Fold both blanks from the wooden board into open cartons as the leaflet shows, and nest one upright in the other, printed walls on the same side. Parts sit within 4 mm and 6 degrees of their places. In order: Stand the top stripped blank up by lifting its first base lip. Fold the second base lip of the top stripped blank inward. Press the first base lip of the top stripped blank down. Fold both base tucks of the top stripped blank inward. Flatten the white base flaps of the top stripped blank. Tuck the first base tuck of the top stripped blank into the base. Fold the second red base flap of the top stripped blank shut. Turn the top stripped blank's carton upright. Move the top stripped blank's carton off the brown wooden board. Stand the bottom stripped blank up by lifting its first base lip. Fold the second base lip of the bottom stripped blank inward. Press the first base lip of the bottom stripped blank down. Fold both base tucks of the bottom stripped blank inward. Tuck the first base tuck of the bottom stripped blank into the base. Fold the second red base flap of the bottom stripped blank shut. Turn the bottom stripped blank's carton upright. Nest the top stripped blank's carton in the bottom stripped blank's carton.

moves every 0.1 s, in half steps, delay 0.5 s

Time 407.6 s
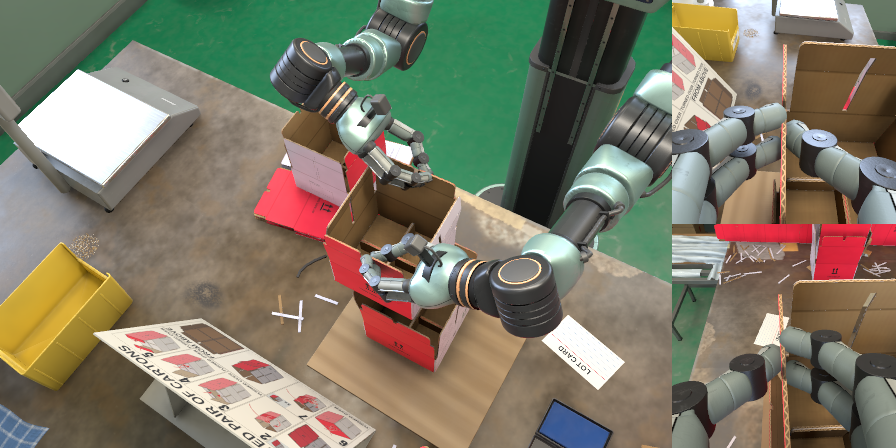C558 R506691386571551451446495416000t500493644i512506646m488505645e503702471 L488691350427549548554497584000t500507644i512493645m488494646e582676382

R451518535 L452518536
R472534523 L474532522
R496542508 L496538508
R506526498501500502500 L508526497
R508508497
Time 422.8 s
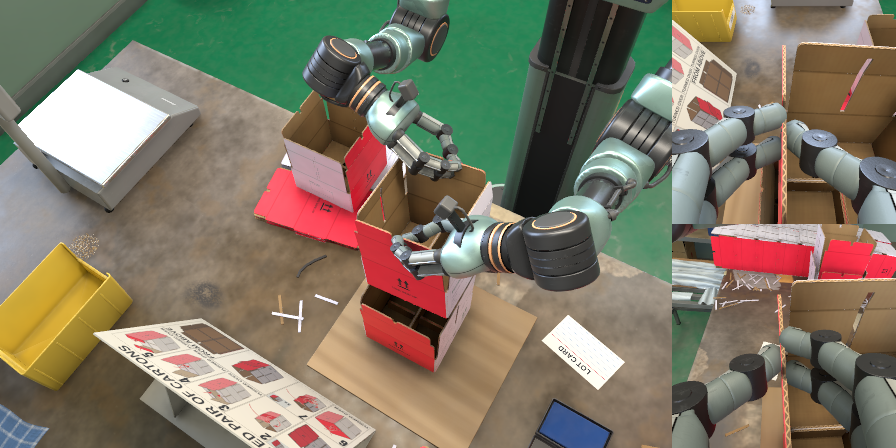C558 R518691386574536443445483418000t500493644i512506646m488505646e513707480 L500686352431561539554509583000t500507644i512493645m488494646e585683388

hold
R501506502 L501506502
R503518501 L502518503
R504526502 L505528504
R505530504 L505528504
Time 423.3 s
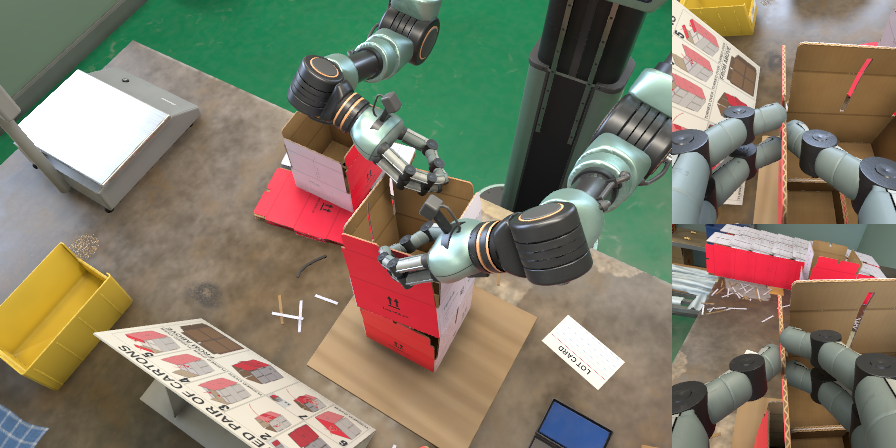C558 R514691382575531442447477419000t500493644i512506646m488505646e509706477 L497683347430564533553515584000t500507644i512493645m488494646e582679386

R504524509 L504522509
R502510518501500502500 L502510518
R499500524 L499502524
R499500527 L499500527
R500498526 L500500526
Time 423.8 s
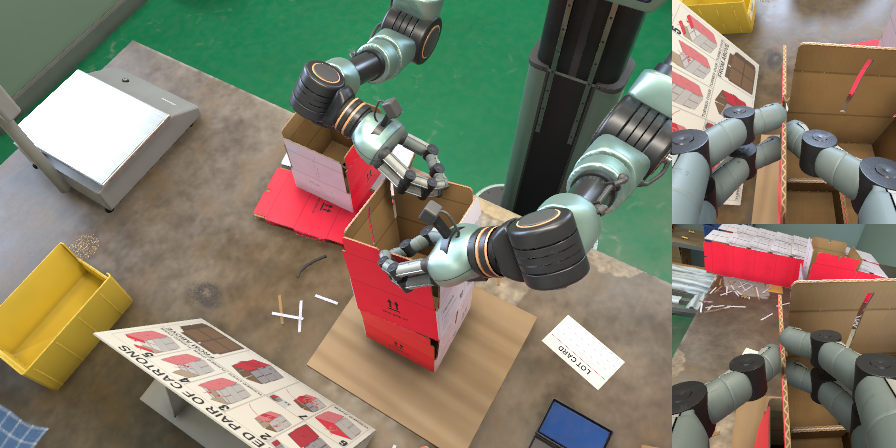C558 R514695382575531441446477419000t500493644i512506646m488505645e510707479 L497687347430564533553515583000t500507644i512493645m488494646e583680387

R500500526 L500500526
R503502515506500501500 L503506512506500501500
R506504494511500502500 L508518490514500503500
R509508477517500503500 L511528473517502503500
R510510472518498505500 L511530469517502503500
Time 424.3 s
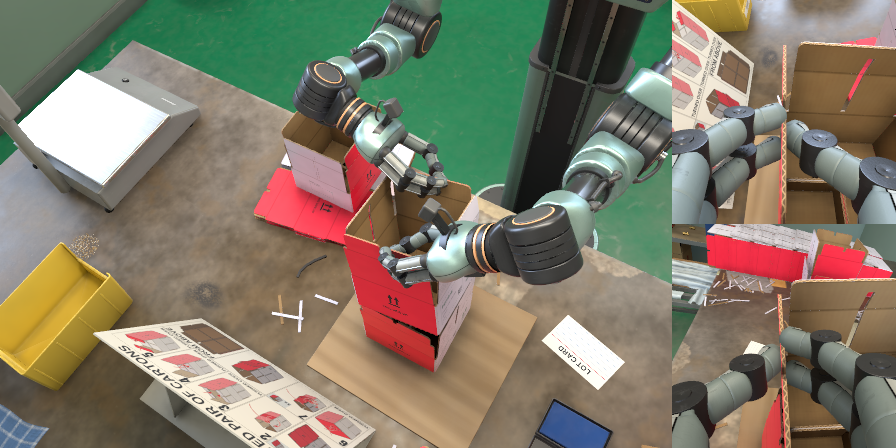C558 R514698386574532441446477419000t500493644i512506646m488505646e510708484 L497691352430564533553515584000t500507644i512493645m488494646e583684391

R511510473517498503500 L513530472515500505500
R510512479515500505500 L511530476515500505500
R508512483515500505500 L508530480515500505500
R507512481515500505500 L508530483514500503500
R506518484511500502500 L507532486511500502500
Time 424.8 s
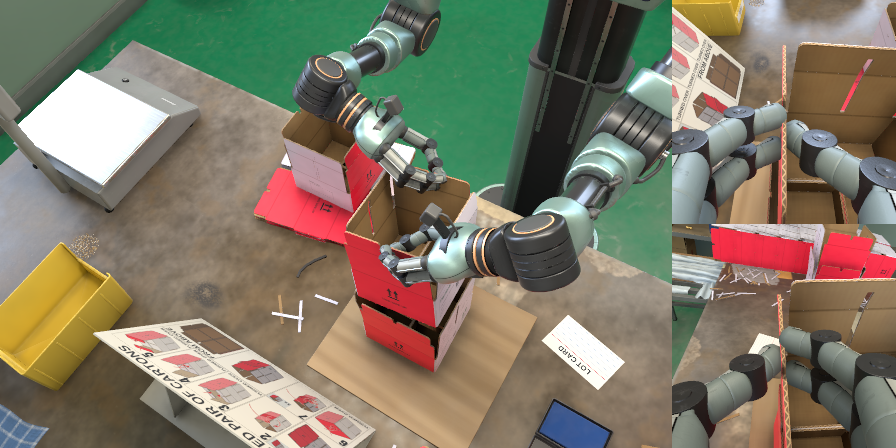C558 R514700388574537444446482418000t500493644i512506646m488505646e511707483 L497695353430560538553509584000t500507644i512493645m488494646e585685390

R504524492506500501500 L504528492
R502526499501500502500 L503528498
R501526502 L502526503
R501520504 L502518503
R502508503 L502508503
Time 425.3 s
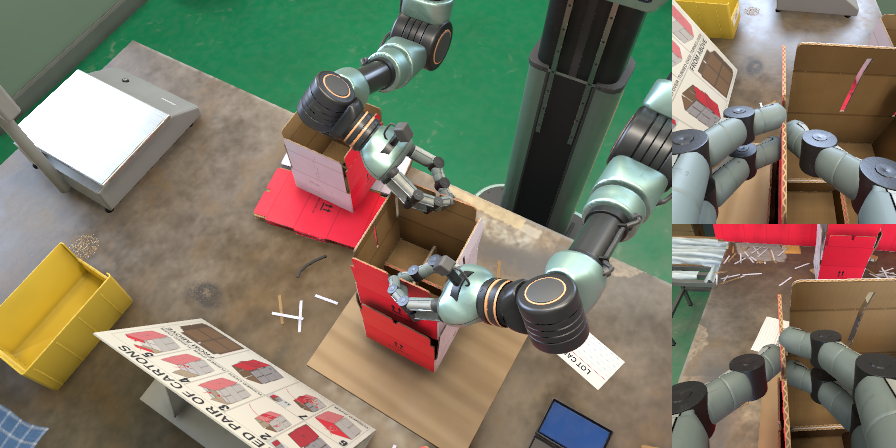C558 R516704381573548451447493416000t500493644i512506646m488505646e515706471 L499704345428551546553498585000t500507644i512493645m488494646e589681382

hold
hold
R501498502
hold
hold
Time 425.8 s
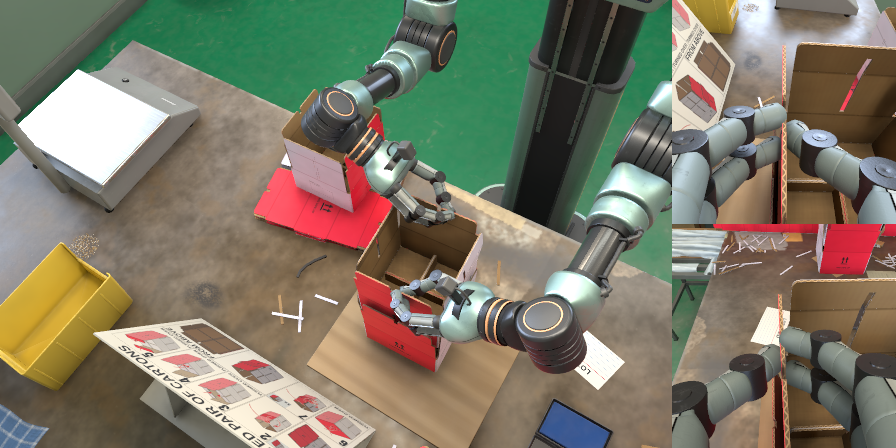C558 R517711379572549452447495415000t500493644i512506646m488505646e517706471 L500711344427550547553497585000t500507644i512493645m488494646e590680381

R501498504 L501496504
hold
R502498503 L502496503
hold
hold
R502504503 L502504503500498500500
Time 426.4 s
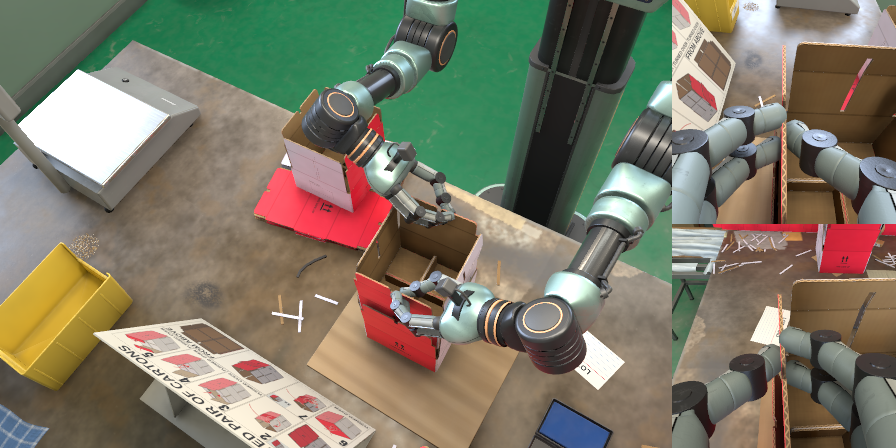C558 R517711379572549452447495415000t500493644i512505646m488505646e517706471 L500712344427550547553497585000t500507644i512493645m488494646e590680381

R501510504500498500500 L502512503
R499514503 L503514505
R499512503 L504512502
R499510503 L504510502500498500500
R501508502 L501506502
R502506503 L502504503
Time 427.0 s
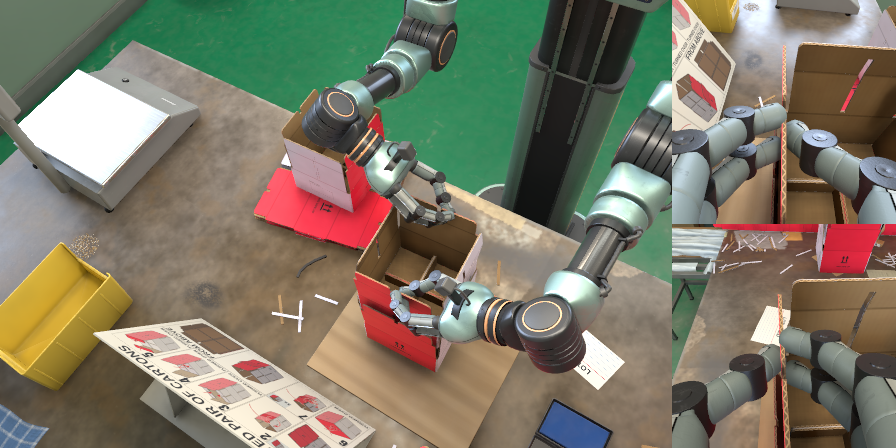C558 R517712380572549452447495415000t500493644i512505646m488505646e517706472 L499712344427550547552497585000t500507644i512493645m488494646e590681381

R502504503 L502502503
R501502502 L502502503
hold
hold
Rt500522487i500479488m500483491 Lt500478487i500518491m500519490
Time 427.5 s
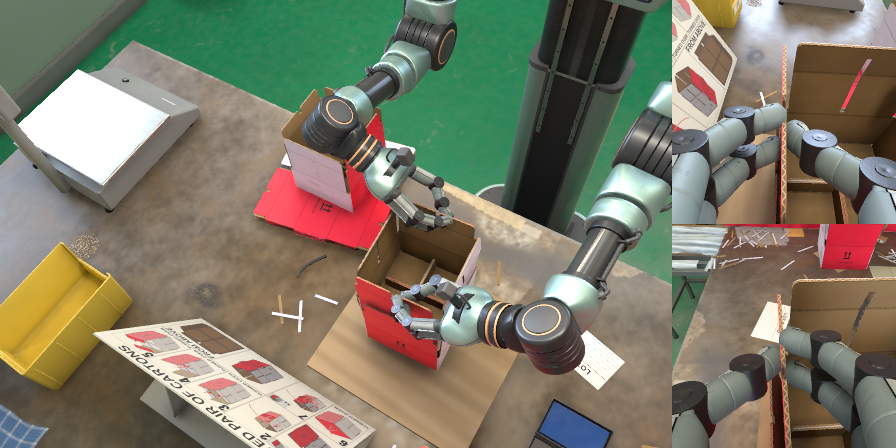C558 R516715380573549452448495415000t500493644i512505646m488505646e517706473 L500716344427550546551497586000t500507644i512493645m488494646e590682382

Rt500508497i500492497m500494498 Lt500492496i500506497m500507497
Rt500499500i500501500m500501500 Lt500501500i500499500m500499500
Rt500498500i500502500m500502500 Lt500502500i500498500m500498500
Rt500497499i500503499m500503499 Lt500503500i500497500m500497500
Rt500497499i500504499m500504499 Lt500503500i500496500m500496500
Rt500487500i500514500m500513500 Lt500513500i500488500m500487500
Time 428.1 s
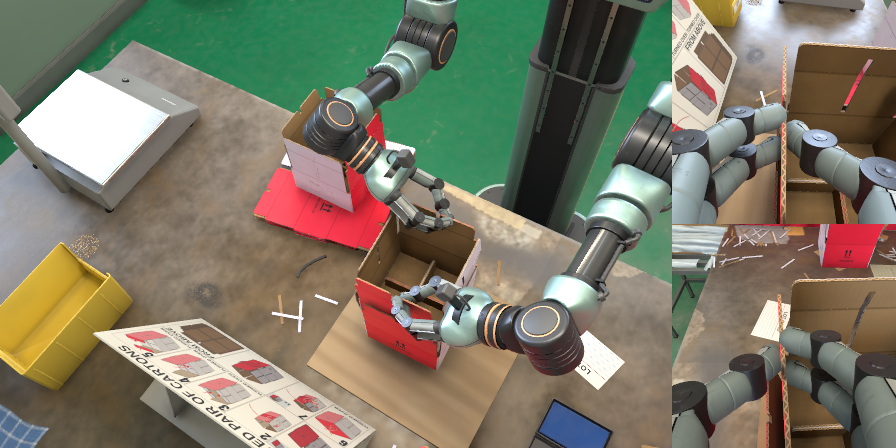C558 R516716380573549452448495415000t500492644i512506646m488506646e517706473 L500717344427550546551497586000t500507644i512493646m488494646e590681382

Rt500488501i500514501m500514501 Li500488501m500487501
Lt500510501
hold
Li500498500
Lt500501500
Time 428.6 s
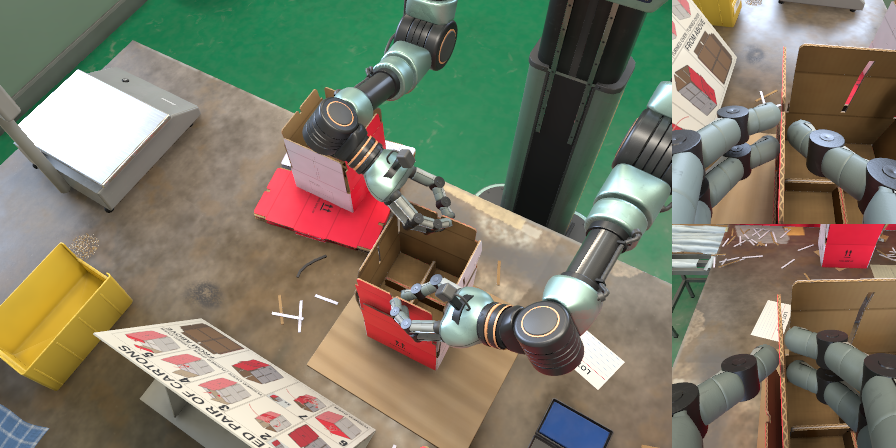C558 R516716380573549452448495415006t500487644i512510646m488510645e517706473 L500717344427550546552497586005t500512645i512489646m488490646e590681381

Li500499500
Lm500499500
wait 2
R499492503t500492500i500507500m500507500 L504490502t500507500i500493500m500493500
R499484506 L506484501
R497482507t500494500i500506500 L507482500i500494500
R494478506 L509478499
R481464515 L522464490
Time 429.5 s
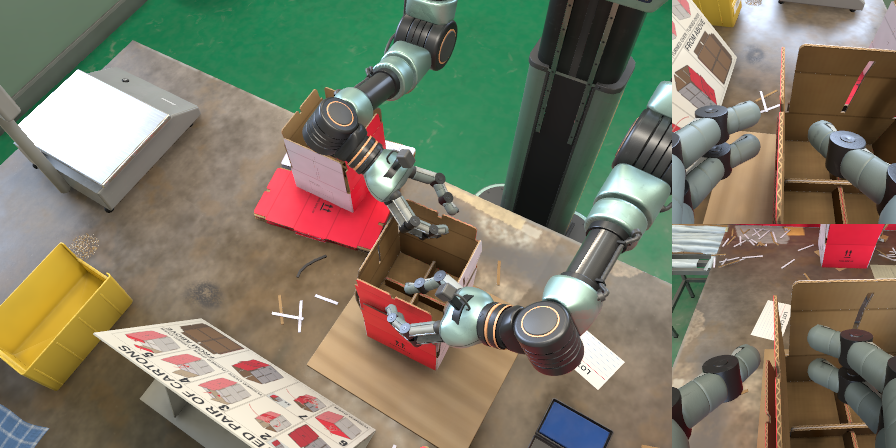C558 R516716380573549452448495415029t500476645i512523647m488523646e517706473 L500717344427550546552497586029t500524645i512477647m488477647e590681382

R466452525 L537450480
R454452532 L549450473
R448460537 L557460470
R441470538 L562468467
R441478538 L562476467
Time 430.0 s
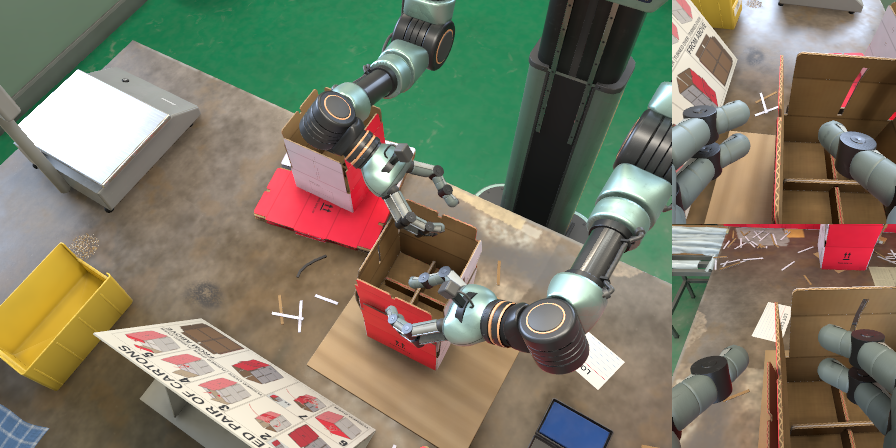C558 R515713381573549452448495415043t500469645i512529647m488529646e515706473 L501713344427550546551497586043t500531646i512471647m488471647e591682382

R440486540 L565486464
R440494540 L565494464
R440500540 L565500464
R439504538 L565502464
R437508539 L566508466
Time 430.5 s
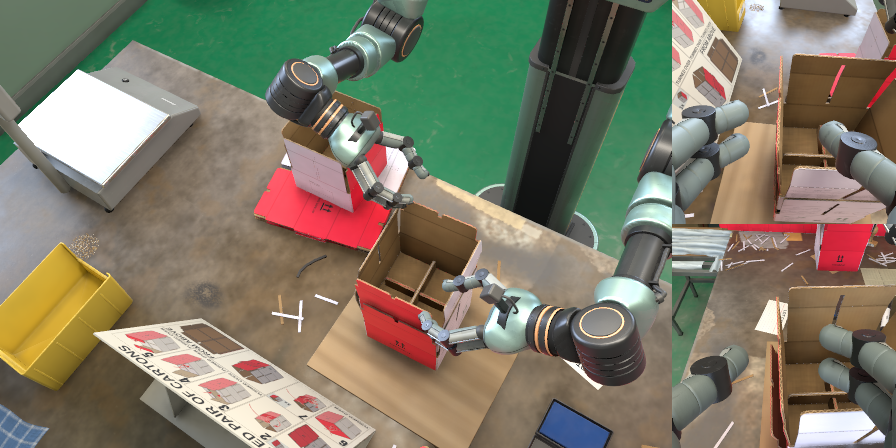C558 R502702389572550452448495415044t500469645i512530647m488530646e499703479 L514702336427550546551497586043t500531645i512470647m488470647e598682377

R443510537 L561510469
R466508525 L538506482
L512500497
R501498502
hold
